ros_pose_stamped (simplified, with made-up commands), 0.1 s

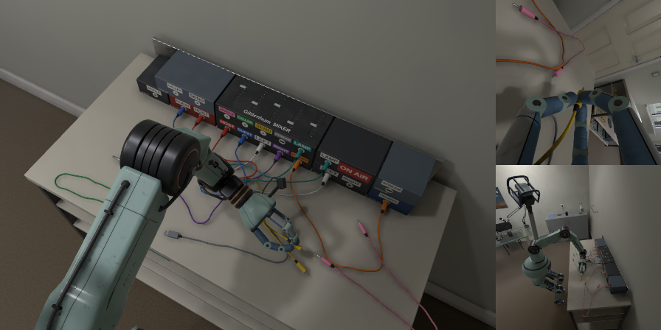R 446 -191 73, -14 -94 -32, -88 -3 48, 6, tips 0 -10 145, 10 3 144, -8 9 145. Base. Camera 63 -262 1046, 46 24 -86, 48 -88 2
pose: {position: {x: 0.4460, y: -0.1910, z: 0.0734}, orientation: {x: 0.672, y: -0.458, z: 0.251, w: 0.525}}
gripper: {position: 0.0062}
thumb: {thumb_x: 0.0000, thumb_y: -0.0105, thumb_z: 0.1448}
index: {index_x: 0.0100, index_y: 0.0034, index_z: 0.1444}
middle: {middle_x: -0.0079, middle_y: 0.0094, middle_z: 0.1450}
base: {forward: 0.0000, left: 0.0000, turn_left: 0.000}

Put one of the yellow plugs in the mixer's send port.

pose: {position: {x: 0.4549, y: -0.1721, z: 0.0840}, orientation: {x: 0.686, y: -0.402, z: 0.297, w: 0.528}}
gripper: {position: 0.0060}
thumb: {thumb_x: 0.0000, thumb_y: 0.0059, thumb_z: 0.1353}
index: {index_x: -0.0114, index_y: -0.0066, index_z: 0.1293}
middle: {middle_x: 0.0117, middle_y: -0.0061, middle_z: 0.1295}
base: {forward: 0.0002, left: 0.0000, turn_left: 0.000}
